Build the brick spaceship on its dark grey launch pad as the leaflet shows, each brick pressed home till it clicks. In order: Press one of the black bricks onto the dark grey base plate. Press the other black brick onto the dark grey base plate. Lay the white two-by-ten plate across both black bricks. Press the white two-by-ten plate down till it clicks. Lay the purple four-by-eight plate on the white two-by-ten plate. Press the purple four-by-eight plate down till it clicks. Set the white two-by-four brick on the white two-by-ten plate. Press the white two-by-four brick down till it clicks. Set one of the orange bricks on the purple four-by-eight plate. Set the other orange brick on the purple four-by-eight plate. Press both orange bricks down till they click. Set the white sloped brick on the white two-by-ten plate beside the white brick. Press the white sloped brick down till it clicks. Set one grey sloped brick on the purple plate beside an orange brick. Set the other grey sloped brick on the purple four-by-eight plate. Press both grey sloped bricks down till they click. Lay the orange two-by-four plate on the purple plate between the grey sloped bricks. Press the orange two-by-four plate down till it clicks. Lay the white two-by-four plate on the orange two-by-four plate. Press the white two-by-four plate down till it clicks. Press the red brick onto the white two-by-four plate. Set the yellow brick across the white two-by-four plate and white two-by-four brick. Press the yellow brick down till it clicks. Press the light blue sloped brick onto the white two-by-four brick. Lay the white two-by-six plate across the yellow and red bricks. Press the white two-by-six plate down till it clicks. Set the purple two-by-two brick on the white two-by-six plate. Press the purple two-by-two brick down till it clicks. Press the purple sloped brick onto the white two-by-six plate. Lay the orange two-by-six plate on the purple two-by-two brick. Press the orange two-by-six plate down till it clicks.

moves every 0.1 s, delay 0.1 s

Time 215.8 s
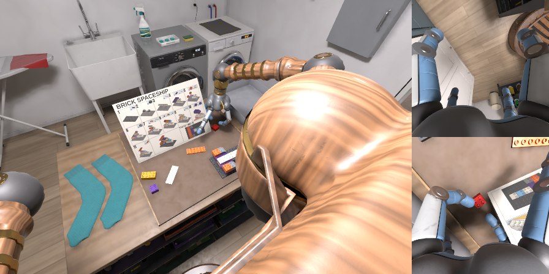C548 R512686441492599489421500561042t500469663i646500657m500531663r354500658e585576379 L322649223500600500565500576195t500610679i610500679m500390679r390500679e400591288 E450548

hold
hold
R500506498
R501514499
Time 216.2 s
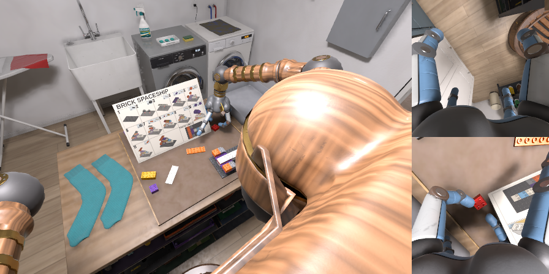C548 R511687441492599490421500561042t500469663i646500657m500531663r354500658e585577379 L321649223500600500565500576195t500610679i610500679m500390679r390500679e400591289 E450548

R501517499
R500514498
R500507498
hold
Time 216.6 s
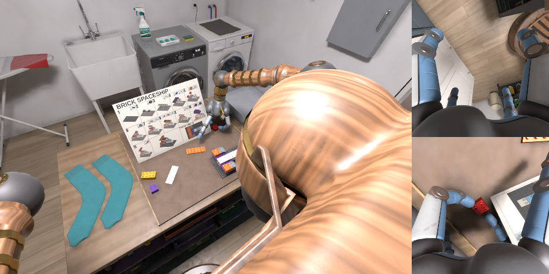C548 R512694441492599490421500561042t500469663i646500657m500531663r354500658e584581379 L321649223500600500565500576195t500610679i610500679m500390679r390500679e400591289 E450548

hold
Rt500503500m500497500
R500499499t500509500m500491500
Rt500512500m500488500
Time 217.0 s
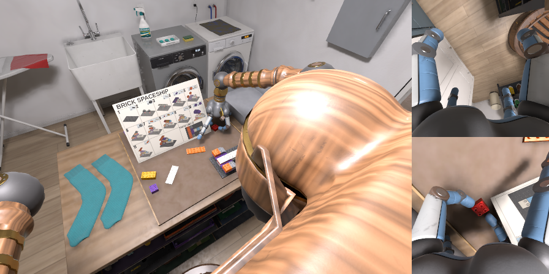C548 R512694441492599490421500561036t500473663i646500657m500528663r354500658e584581379 L321649223500600500565500576195t500610679i610500679m500390679r390500679e400591289 E450548

Rt500503500m500497499
Rt500502498i498500501m500495497r502500502
Rt500505495i495500504m500491493r508500506
Rt500509495i493500506m500487493
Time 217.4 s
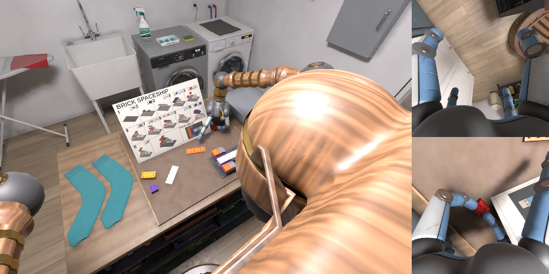C548 R512694441492599490421500561025t500478662i643500659m500522662r357500660e584581379 L321649223500600500565500576195t500610679i610500679m500390679r390500679e400591289 E450548

Ri492500506r508500506
Rt500508495i492500506r508500506
Ri492500506m500487492r508500505
Ri492500505r508500505
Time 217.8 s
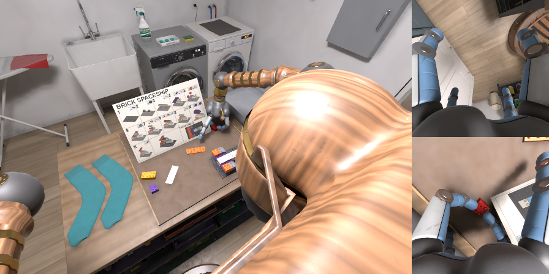C548 R512694441492599490421500561025t500478663i634500667m500522663r368500668e584581379 L321649223500600500565500576195t500610679i610500679m500390679r390500679e400591289 E450548

Ri492500505r508500505
Ri492500505r508500505
R500498499i492500505r508500504
R500488498i491500505r508500504e497492503
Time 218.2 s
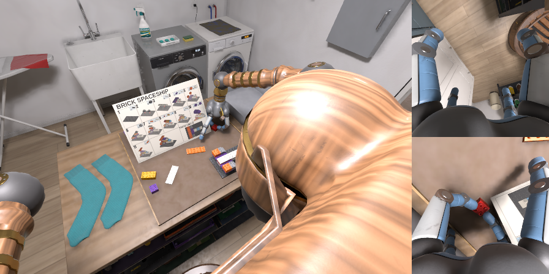C548 R512694441492599490421500561025t500478663i625500673m500522663r377500673e584581379 L321649223500600500565500576195t500610679i610500679m500390679r390500679e400591289 E450548

R502477497r508500504
R509473493500498500500
R517476487500495500500i497500501
R525479475501491501500e525485485
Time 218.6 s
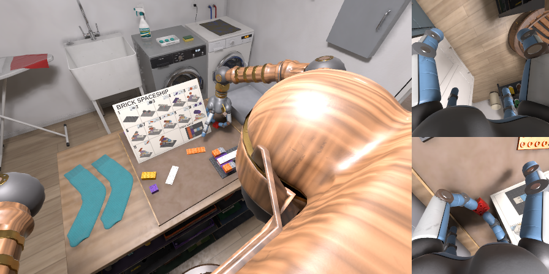C548 R516684439493599490419500558025t500478663i618500676m500522663r384500677e589574377 L322649223500600500565500576195t500610679i610500679m500390679r390500679e401592289 E450548

R528481463501486501500e530482480
R521483454501480500500e528482480
R511485449501475500500e522484482 Le500501501
R501487446500471499500e516486486
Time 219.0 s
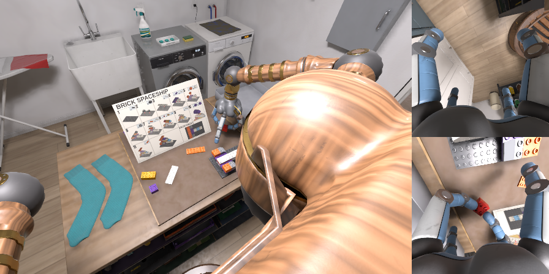C548 R524676420495599491405498532025t500478663i616500677m500522663r384500677e603564367 L321648223500600500565500576195t500610679i610500679m500390679r390500679e400591289 E450548

R494488446499469499500e506486494
R490492445499469499500e501487498
R489493446499470499500
R488492447498470499500
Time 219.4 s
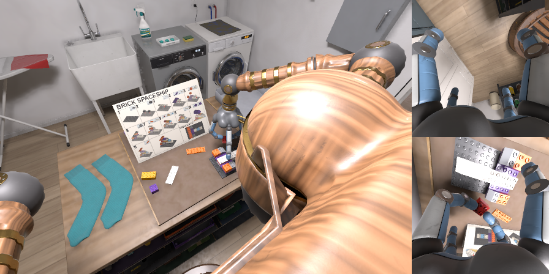C548 R521673397501600490401500486025t500478663i616500677m500522663r384500677e606558363 L321649224500600500565500576195t500610679i610500679m500390679r390500679e400591289 E450548

R488492452498473499500
R492495471498484499500
R497499490
R500500498499499500500
